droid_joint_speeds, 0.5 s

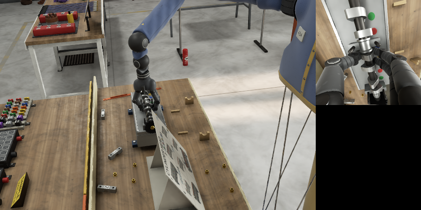R joints 93 52 -115 100 -70 -1 -26, 717 -409 139, -6 -1 -100, -95 30 5, 23, tips 0 -25 176, 15 16 178, -15 24 178. Torso joints 886. Base. Camera 873 1090 1081, -12 -84 -52, -98 17 -5

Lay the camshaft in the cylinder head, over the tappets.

[-0.02, -0.01, -0.03, -0.03, 0.04, -0.01, -0.01, 0.95, 0.000, 0.000, 0.000, 0.000, 0.000, 0.000, 0.000, 0.000, 0.000, 0.006, 0.000, 0.000, 0.000]
